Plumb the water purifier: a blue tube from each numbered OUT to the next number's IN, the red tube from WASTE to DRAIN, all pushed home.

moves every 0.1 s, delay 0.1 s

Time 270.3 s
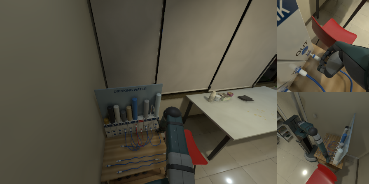C532 R551737411444580523583552521000t518535606i519551608m507545563e550603349

R499499505
R499500505
R500499506
R500499507t501509496i502491494
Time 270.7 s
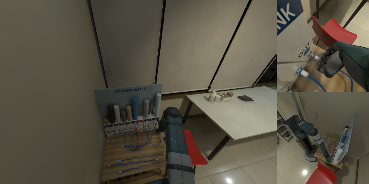C532 R551737412444580523583552521000t518535606i519551608m507545563e550604349

R500499508t501511495i502490493
Rt501512494i502489492
Rt502514493i503487491
R500499505t502515492i503486490
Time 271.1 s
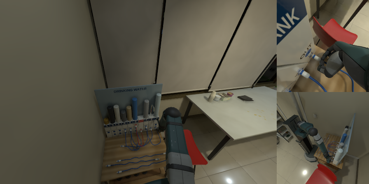C532 R551737414444580523583552521000t518536606i520551608m507545563e550604350

Ri503486489
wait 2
R500499506502500500500
R500499508506500499500
R500498511506500499500
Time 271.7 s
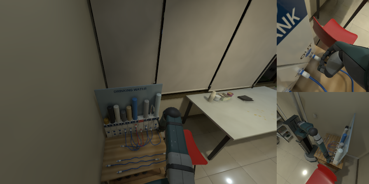C532 R551737414444579523583552521000t518536606i519551608m507545563e550605350

R500497515
R500497518
R500496520t502515492
R500496518
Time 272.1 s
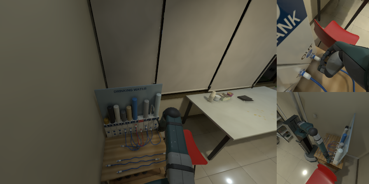C532 R551737416444579527583551523000t517536606i519551608m507545563e549605351

hold
R500497508
R499500496
R499501492501500500500
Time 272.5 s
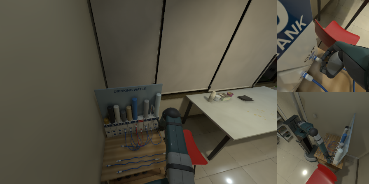C532 R551737417444578528583551523000t511537606i519552609m507545563e549606350

hold
hold
R500500497500500500500
R500500498
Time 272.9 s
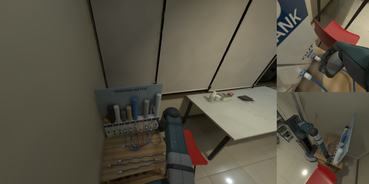C532 R551737415445578529583550523000t514537606i519552609m507545563e549605349

hold
hold
hold
hold
